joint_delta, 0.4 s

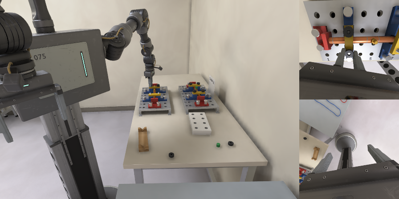R joints 119 27 -81 138 -84 33 -155, 352 -159 390, 0 0 -100, 0 -100 0, 110. L joints 48 124 -142 93 -1 18 -87, -146 701 110, 0 0 -100, 49 -87 0, 24. Torso joints 856. Camera 801 -205 611, -66 61 -43, 70 71 -6

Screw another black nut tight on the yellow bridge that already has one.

R500500501502501500502500 L463470471497573501249515
